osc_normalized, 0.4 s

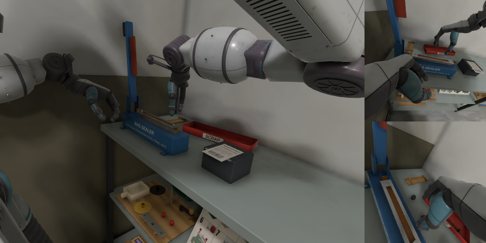R 529 164 140, 1 2 -100, 83 56 2, 64, tips 21 11 154, 33 94 155, 9 96 154. L 293 273 107, 6 -71 -70, -98 -19 11, 30, tips 21 -33 153, 30 -83 155, 6 -83 155. Base. Camera -27 -439 334, 68 68 -29, 72 -68 10

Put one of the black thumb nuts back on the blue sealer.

[0.181, -0.148, -0.019, -0.021, 0.003, 0.442, 0.35, 0.000, 0.080, 0.000, 0.000, -0.024, 0.000, 0.000, -0.040, 0.000, 0.000, 0.000, 0.000, 0.000, 0.000, 0.000, 0.49, 0.000, 0.000, 0.000, 0.000, 0.000, 0.000, 0.000, 0.000, 0.000, 0.000, 0.000, 0.000]
